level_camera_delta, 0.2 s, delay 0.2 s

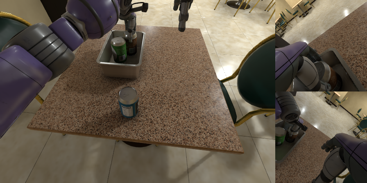R 109 141 349, 0 100 0, 11 0 99, 96, tips 15 -12 123, 21 106 124, 4 106 125, -13 107 122. L -29 325 573, 0 100 0, -11 0 -99, 56, tips 15 -11 124, 22 -80 125, 3 -84 125, -13 -80 122. Camera 427, 0 80 60, 100 0 0

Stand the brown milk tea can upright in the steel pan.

R500500500 L500502500500500500514t500510500i500491500m500491500r500491500
